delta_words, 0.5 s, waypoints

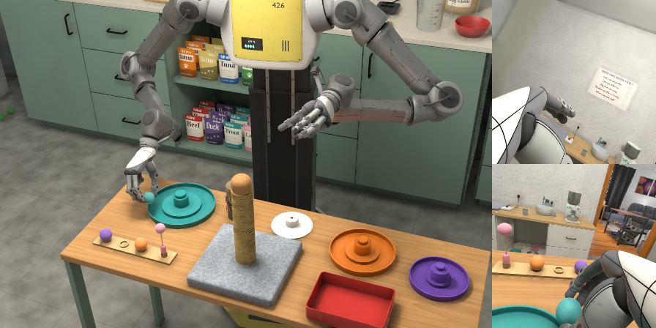R -356 1198 1602, 19 90 -39, -71 -15 -69, 31, tips 15 27 134, 26 74 135, 7 73 135, -11 45 61. L 73 865 1421, -86 29 -42, -31 35 88, 104, tips 9 10 133, 26 -112 135, 7 -113 135, -11 -43 72. Camera 1988, -2 56 83, 100 4 0

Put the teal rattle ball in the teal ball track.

R right 34 up 1 away 85 tipaway 1 ccw 4 tipright 2 close 15t501517496i499492498m500493497r500502499 L right 0 tipaway 0t500500500i500500500r500499500
